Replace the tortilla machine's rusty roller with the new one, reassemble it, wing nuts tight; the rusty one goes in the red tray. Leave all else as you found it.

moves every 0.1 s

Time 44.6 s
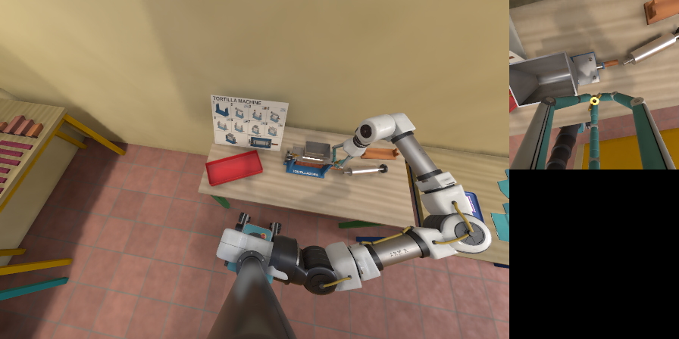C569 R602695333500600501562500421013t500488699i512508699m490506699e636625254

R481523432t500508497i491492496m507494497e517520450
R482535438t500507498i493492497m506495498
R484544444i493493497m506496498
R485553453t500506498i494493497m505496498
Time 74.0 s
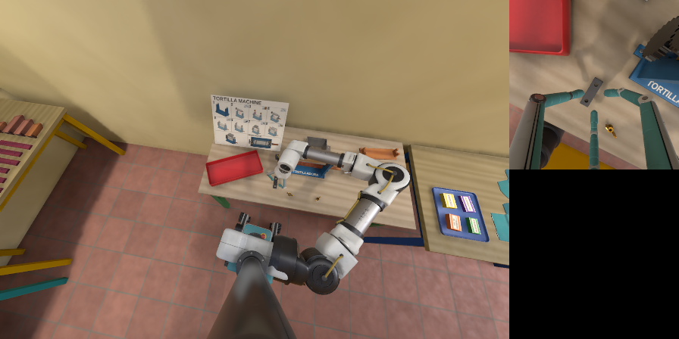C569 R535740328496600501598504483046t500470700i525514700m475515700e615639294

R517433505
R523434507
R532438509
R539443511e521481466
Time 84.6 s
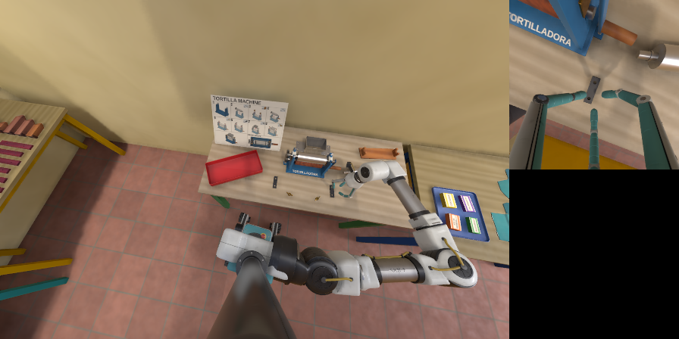C569 R619734314497600501595503469034t500477699i520512699m479512699e644648229

R492427516499525499500t500499501i501501501e497478514
R488429524499527499500t500499500
R486434532499530499500
R482443542499532499500i501500500
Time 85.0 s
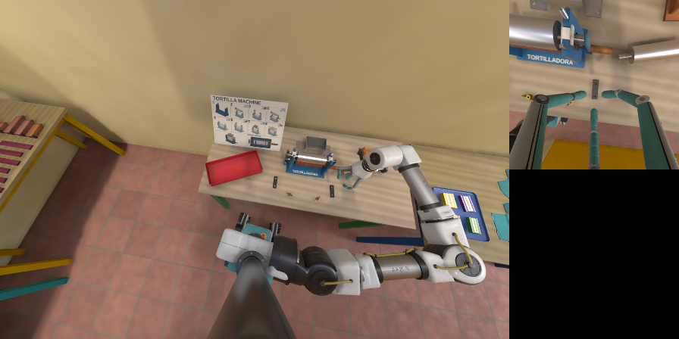C569 R617712321498600501582502443036t500475700i521512700m478513699e643640235

R478453550499533499500
R474468559499533499500
R473483563499531499500
R475504558499530499500e479488557
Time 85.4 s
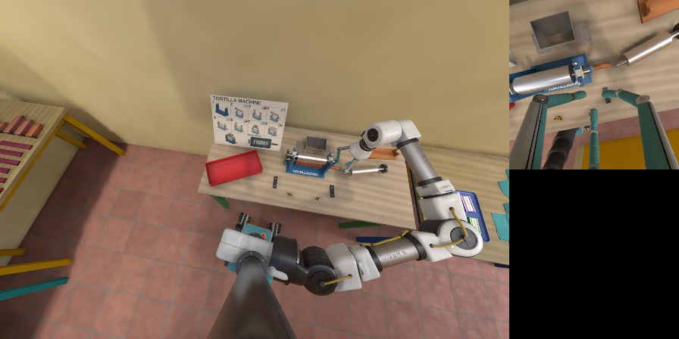C569 R610700338499600500557500418037t500475699i521512700m478513699e638632254

R479522548500527499500
R486533530500520499500
R492536515
R497530505
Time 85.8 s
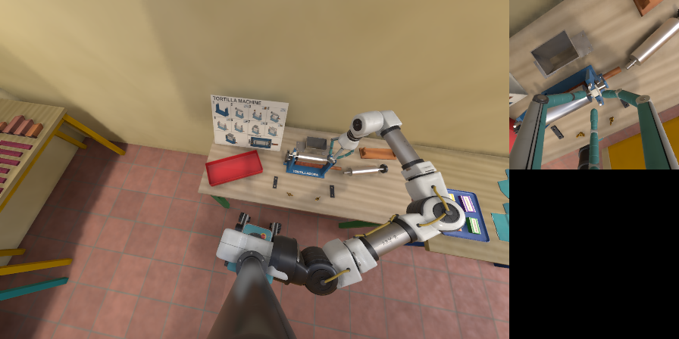C569 R605709350500600499535499406037t500475699i521512700m478513699e633632266

R499523500
R499515499
R498510499501500500500t500503500i497498499m502499500
Rt500505500i495497499m504498500
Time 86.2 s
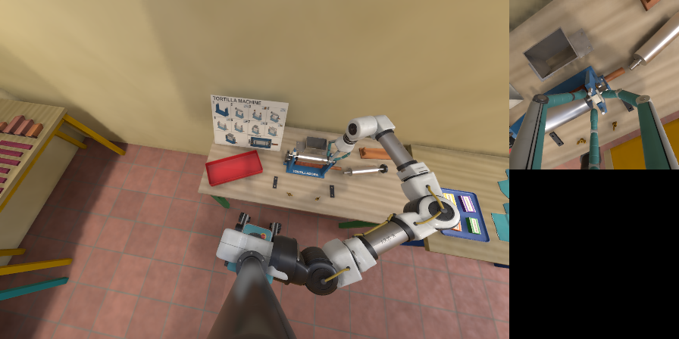C569 R605715351500600500534500406036t500476699i521512700m479512699e633635267

R497502499
R497501499t500505500i496498500m504498500
R497502499t500505500i501501500m503498500
R497502500t500505500m503498500
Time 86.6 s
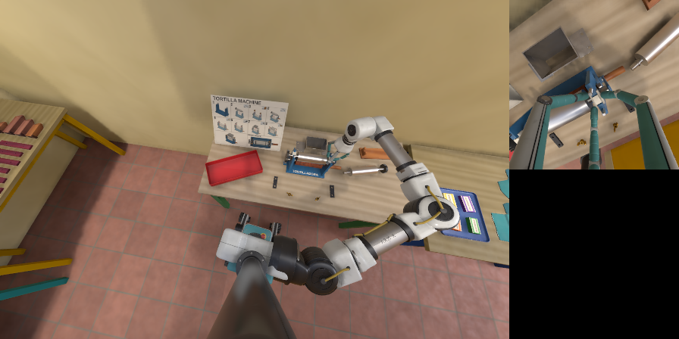C569 R605716351500600500534500406027t500482700i519511700m483510699e634635267

R497502500t500499500m503498500
Rm503498500
Rm503498500
Rt500503499i496498499m502499499
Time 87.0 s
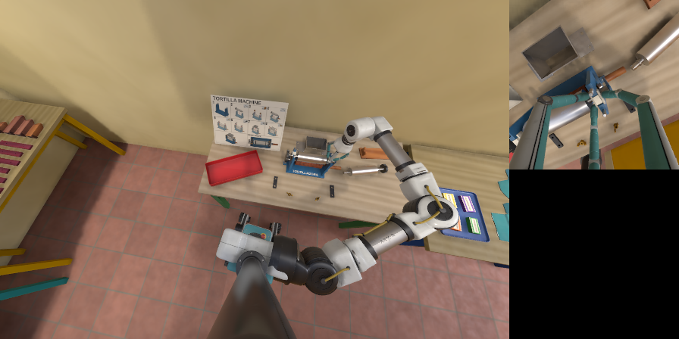C569 R604717351500600500534500406025t500483699i521512699m486508699e633635267

Rt500508498i491495497m507496497
Rt500511497i487493496m510494496
R498499499t500507498i489494497m508495497
Rt500503499i492495498m504498499
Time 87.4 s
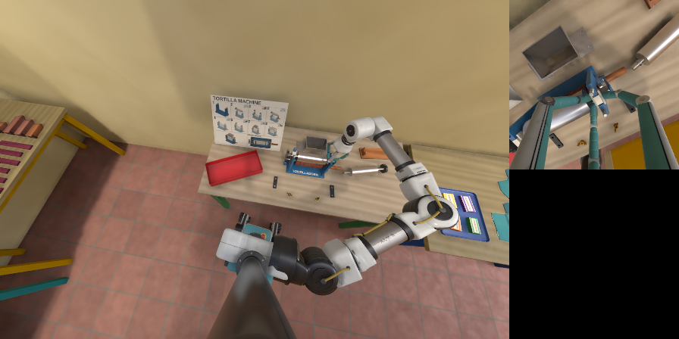C569 R604717351500600500534500406017t500489698i520512699m490504697e633636267

Ri491494498m502501500
Ri491494497
hold
hold
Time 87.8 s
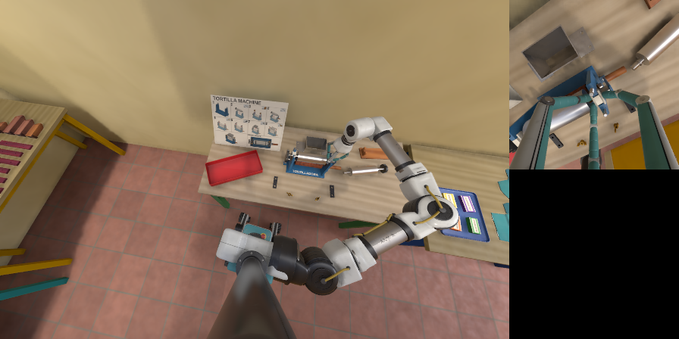C569 R604717351500600500534500406018t500488698i520512699m490505698e633635267

hold
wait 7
Rm503501499
hold
R498496499
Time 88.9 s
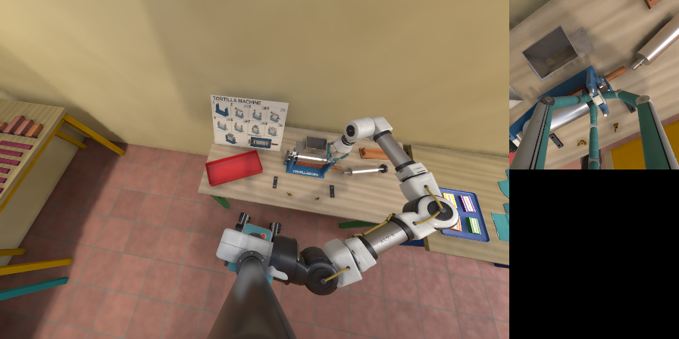C569 R604717351500600500534500406018t500488698i520512699m490505697e633636267

R498490499
R498482499m503499499
R498474499
R498469500
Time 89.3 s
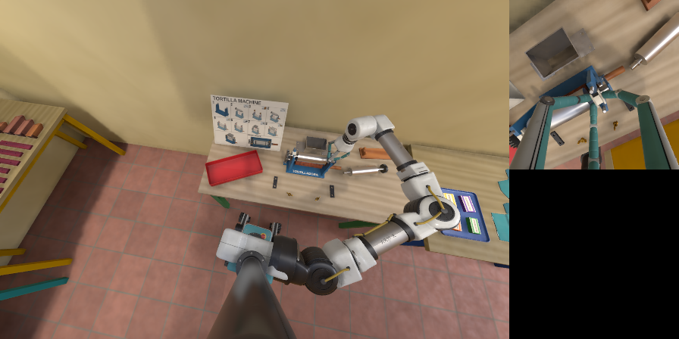C569 R604713351500600500534500406018t500488698i520512699m490504697e633634266

R498466500
R495466494e499485494
R486467481e502485487
R476472467
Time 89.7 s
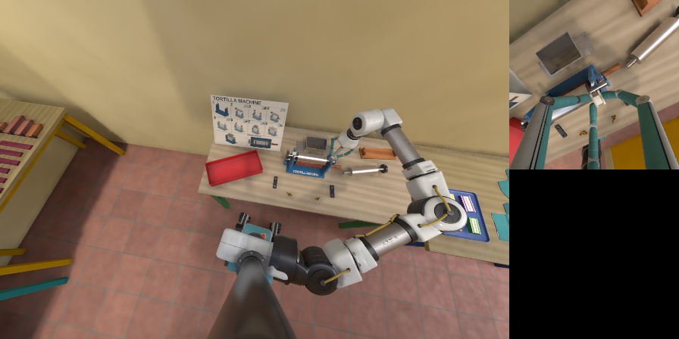C569 R603703349500600500534500406018t500488698i520512699m490504697e633630265

R466485453499500499500
R461503447499500499500
R460522446499500499500i492494498m504501499
R464538451499500499500
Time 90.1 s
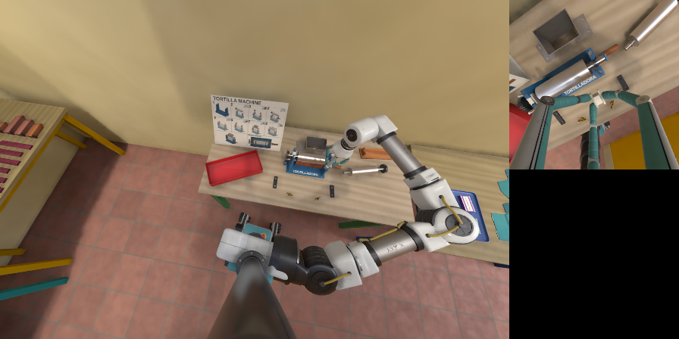C569 R593702335501600500534500406018t500488698i520512699m490504697e636629258

R469551459e508519489
R475561467e506519494
R481568476
R486571482500500500500
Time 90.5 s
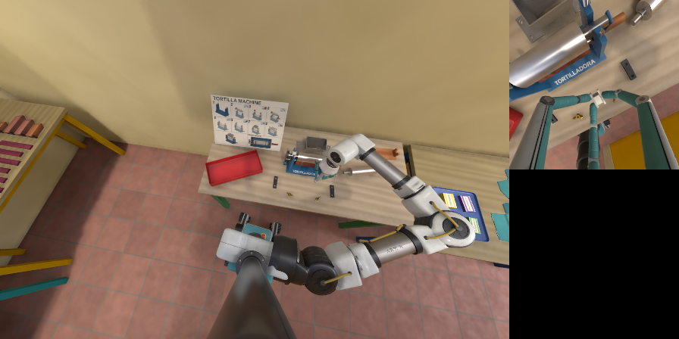C569 R584720323502600499534499406018t500488698i520512699m490504697e638635256

R490571487500500499500
R493566491
R496557495
R497545497e499516508
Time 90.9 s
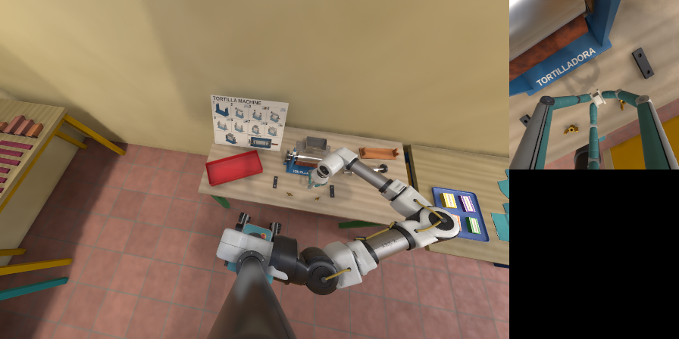C569 R582742320503600499534498406018t500488698i520512699m490504697e638643259

R498530498
R498519499
R499511500
R499507499t500501500i496497499m502500500
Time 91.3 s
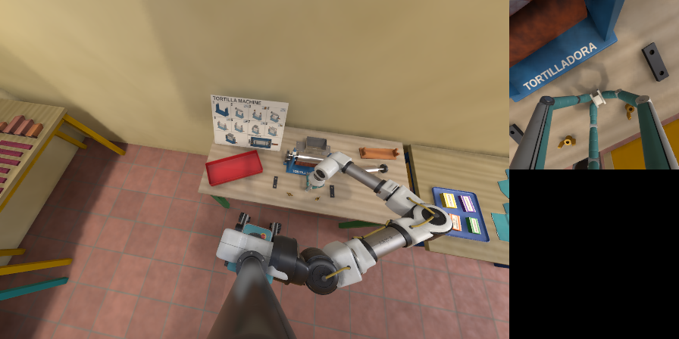C569 R582750320503600499534498406018t500488698i520512699m490504697e637645261

Rt500501500i499500500m501500500
R499501499t500499500i501500500m499501500
Rt500498500i501501500m498501500
Rt500497500i502501500m498502500
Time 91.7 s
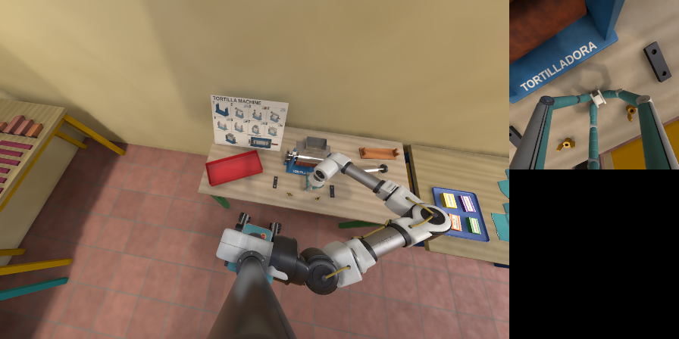C569 R582751320503600499534498406020t500487698i522513700m489504698e638646261

Rt500497500m497502500
Rt500490501i506503500m490506501
Rt500488501m489507502
Ri503501500m491506502
